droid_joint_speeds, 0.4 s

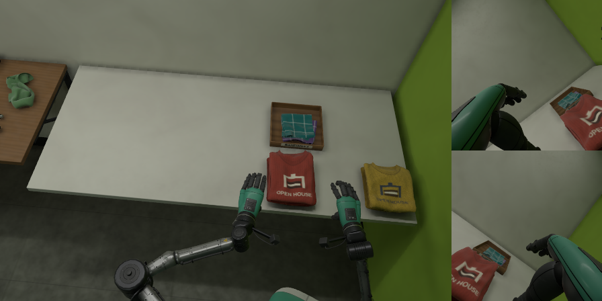R joints 27 17 -9 129 8 -67 16, 574 -162 1061, 65 10 -75, 75 9 66, 96, tips 15 -12 123, 21 102 125, 4 106 125, -13 106 122, -28 104 102. L joints 83 56 -76 128 10 -62 77, 572 99 1066, 66 -12 -74, -73 13 -67, 96, tips 15 12 123, 21 -106 124, 4 -106 125, -13 -107 122, -28 -104 103. Torso joints 232. Base. Camera -89 181 2262, 57 3 -82, 9 -100 2

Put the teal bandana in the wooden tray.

done
